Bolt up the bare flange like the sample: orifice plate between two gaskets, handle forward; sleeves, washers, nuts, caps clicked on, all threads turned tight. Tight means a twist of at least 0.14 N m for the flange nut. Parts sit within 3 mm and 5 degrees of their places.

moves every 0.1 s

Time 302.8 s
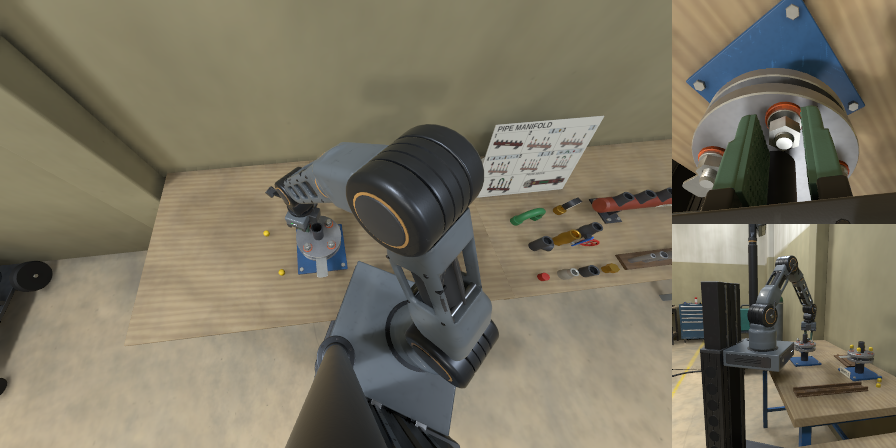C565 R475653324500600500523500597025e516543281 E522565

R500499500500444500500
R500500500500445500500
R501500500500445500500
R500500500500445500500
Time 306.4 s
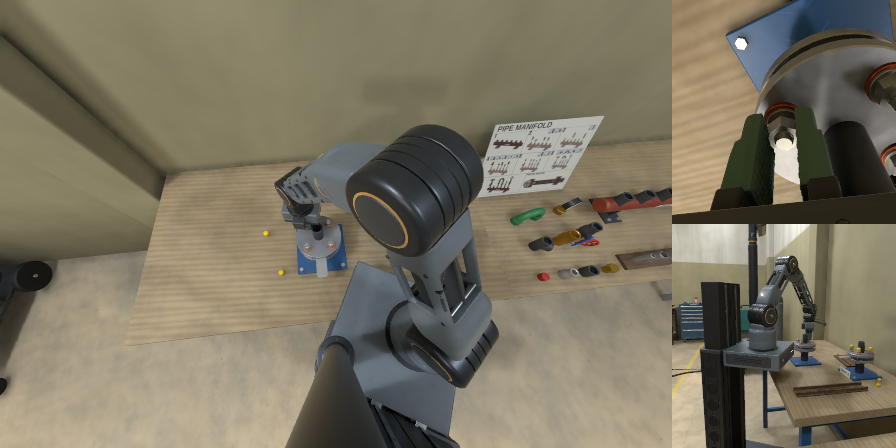C565 R475653324500600500598500479018e516543281 E522565

R501500500500555500500
R500500500500555499500
R500500500500555499500
R500500500500555500500
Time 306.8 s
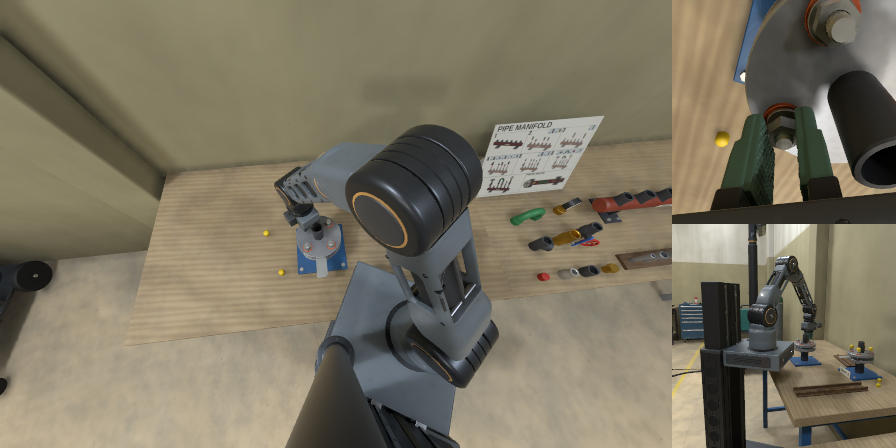C565 R475653324500600500561500421018e516543281 E522565

R500500500500555500500
R500500500500555500500
R500500500500556500500
R500500500500554499500
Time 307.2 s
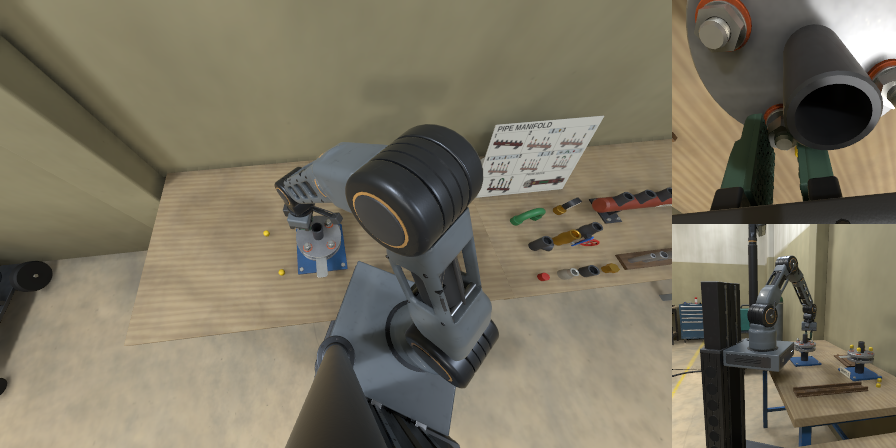C565 R475653324500600500475500403018e516543281 E522565

R500500500500537500500
R500500500500516500500
hold
hold
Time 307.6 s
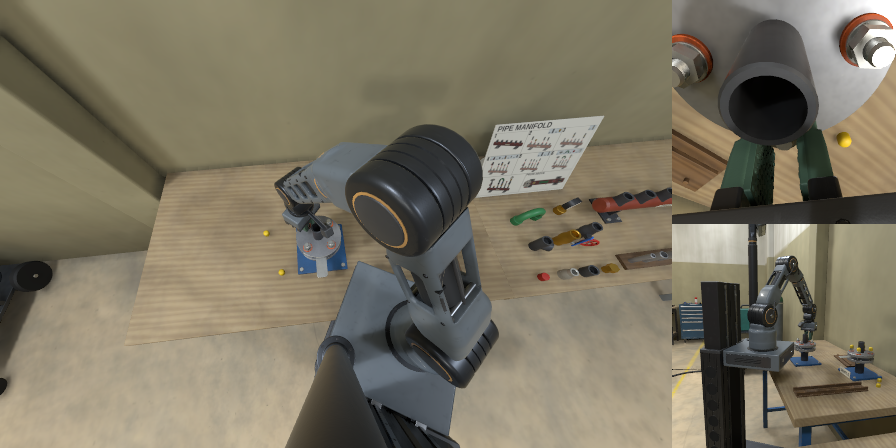C565 R475653324500600500445500417018e516543281 E522565

R500500500500500500510
R500500500500500500507
hold
hold
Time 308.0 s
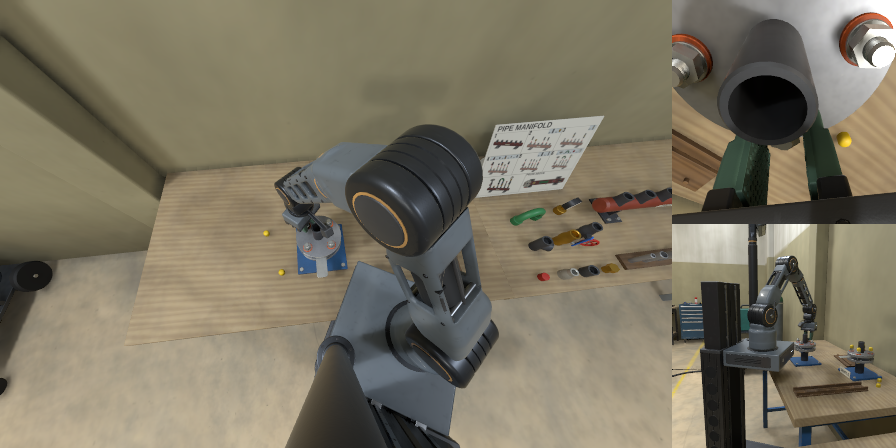C565 R475653324500600500445500417025e516543281 E522565

R501500500500498500500
R501500500500481500500
R500500500500461500500
R500500500500449500500
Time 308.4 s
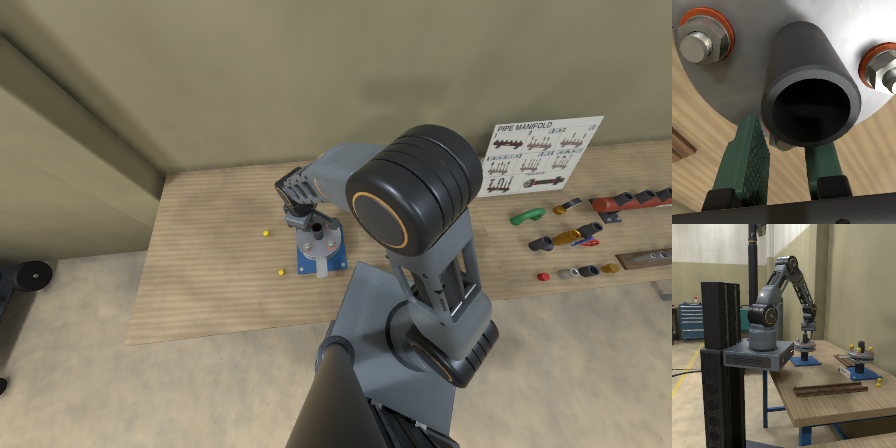C565 R475653324500600500479500402025e516543281 E522565

R500500500500445500500
R500500500500445500500
R500499500500445501500
R500500499500445501500
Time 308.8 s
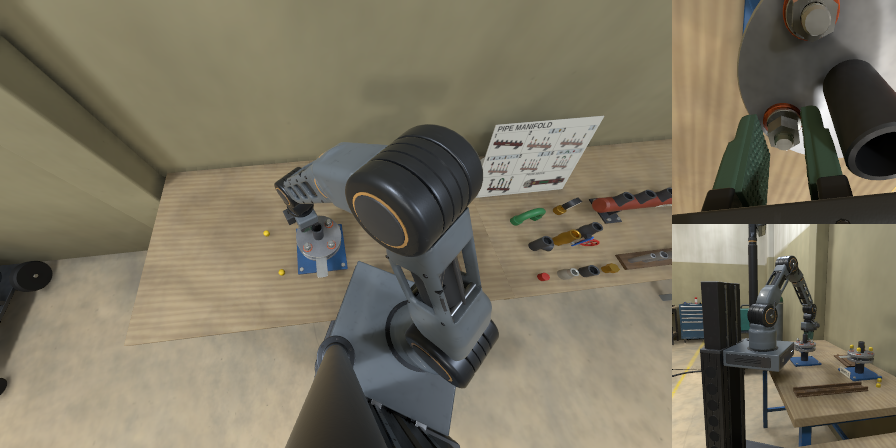C565 R475653324500600500556500417025e516543281 E522565

R500500500500445500500
R500500500500445500500
R500500500500445500500
R501500500500445500500
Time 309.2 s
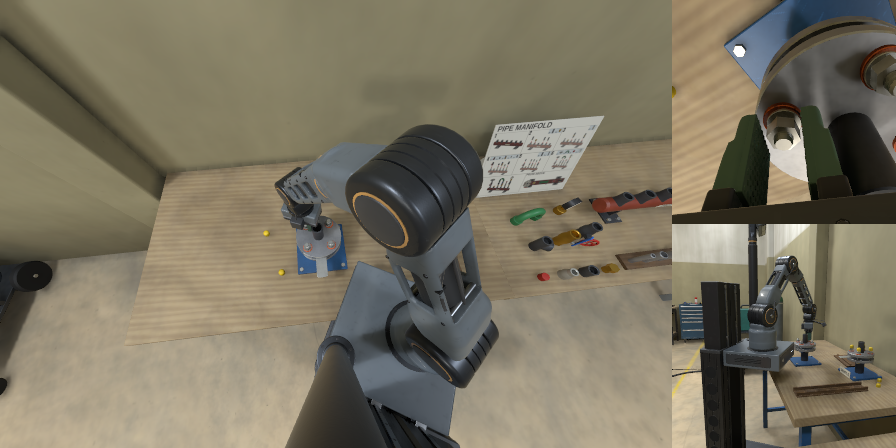C565 R475653324500600500598500483025e516543281 E522565

R500500500500445500500
R500500500500445500500
R501499500500445500500
R500499500500444500500
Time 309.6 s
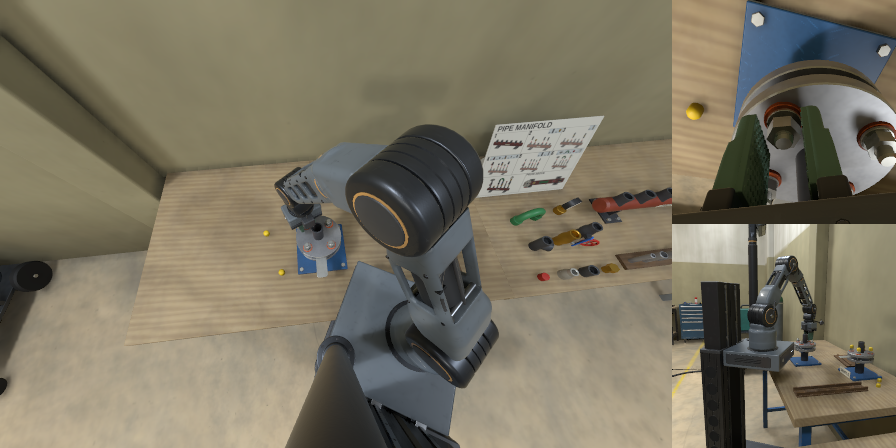C565 R475653324500600500586500551025e516543281 E522565

R500500500500445500500
R500500500500445500500
R500500500500445500500
R500500500500445500500
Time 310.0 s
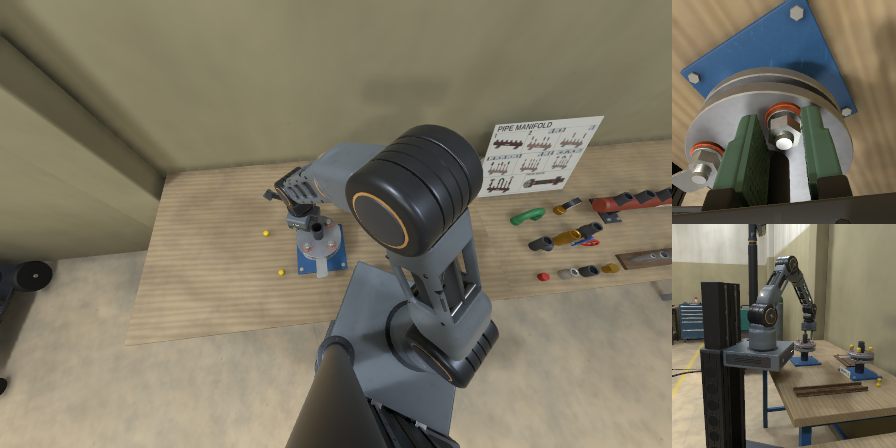C565 R475653324500600500513500599025e516543281 E522565

R500500500500445500500
R500500500500445500500
R500500500500445500500
R500500500500445500500
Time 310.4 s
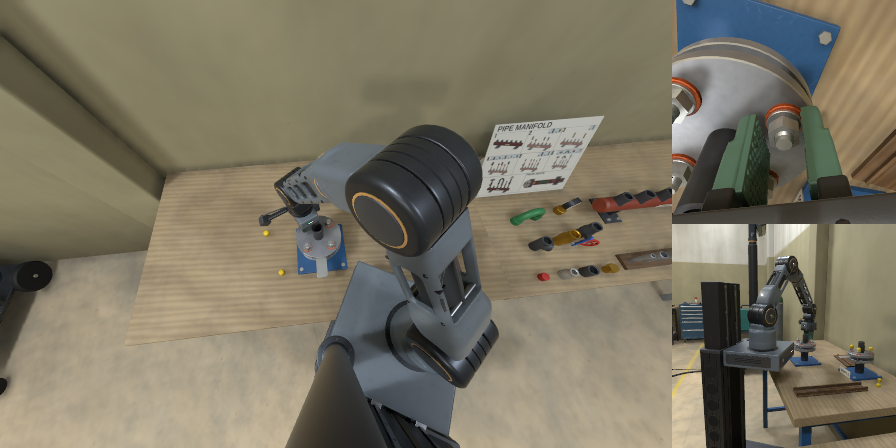C565 R475653324500600500438500578025e516543281 E522565

R501500500499445500500
R501500500499445501500
R500500500500446501500
R500500500501463500500
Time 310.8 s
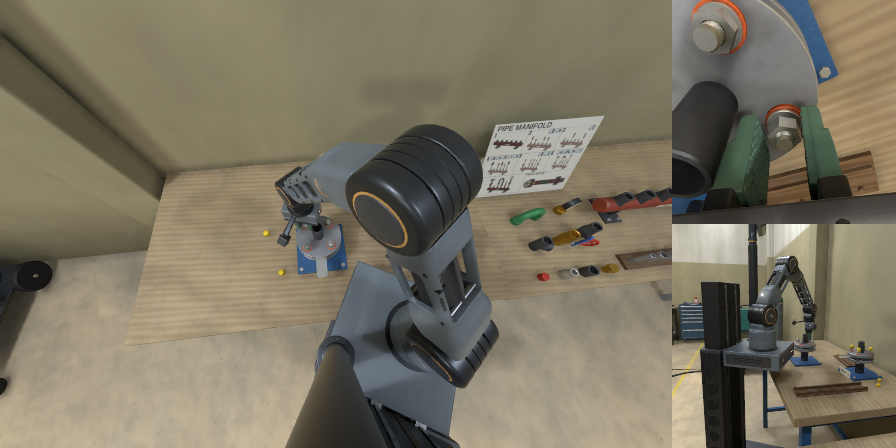C565 R475653324500600500401500512025e516543281 E522565

R500500500500484500500
hold
hold
R500499500500501500475
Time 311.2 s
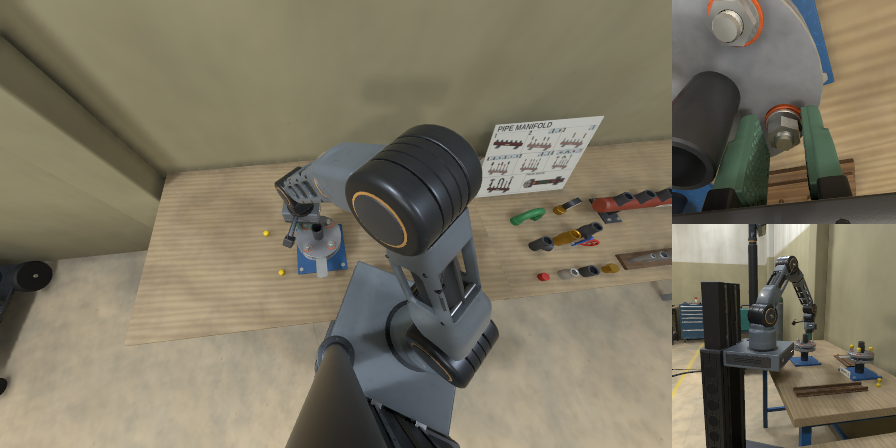C565 R475653324500600500400500506025e516543281 E522565

hold
hold
hold
hold
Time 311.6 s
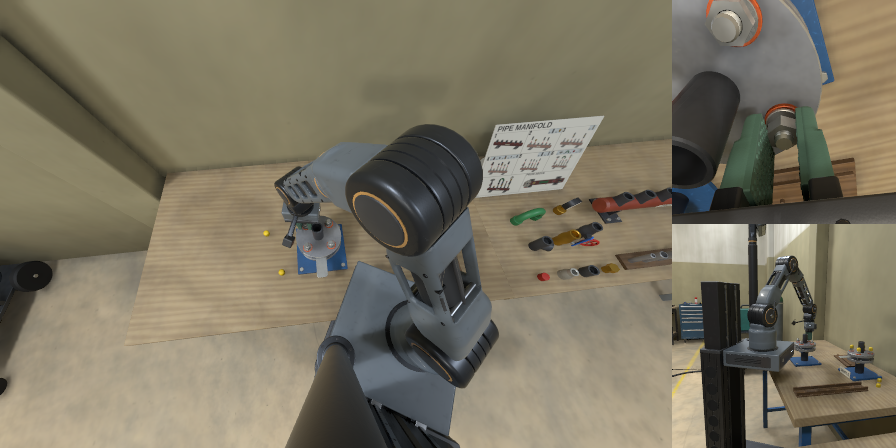C565 R475653324500600500400500506019e516543281 E522565

hold
R500500500500501500500
R500500500500518500500
R500500500500539500500
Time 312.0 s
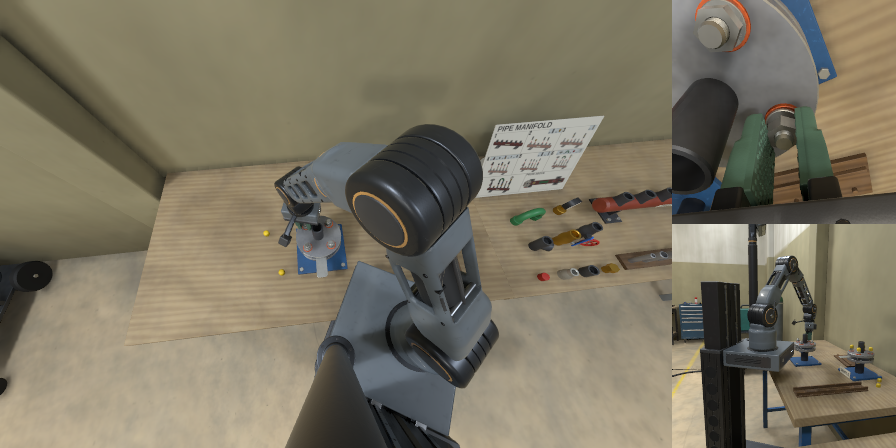C565 R475653324500600500403500524018e516543281 E522565

R500500500500552499500
R501500500500555499500
R500500500500555499500
R500500500500555500500
